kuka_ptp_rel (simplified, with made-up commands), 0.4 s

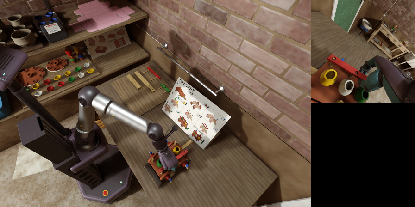R joints 15 23 -46 85 -7 47 40, 371 -452 986, 0 -1 -100, 0 -100 1, 14, tips 15 30 124, 24 59 126, 6 59 125, -10 43 55, -22 42 51. Torso joints 524. Base. Camera 169 -610 1865, 34 48 -81, 81 -58 -1

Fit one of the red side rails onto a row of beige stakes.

PTP_REL {A1 0.07, A2 0.14, A3 0.04, A4 0.22, A5 0.06, A6 -0.35, A7 0.03}
GRIP(0.3)
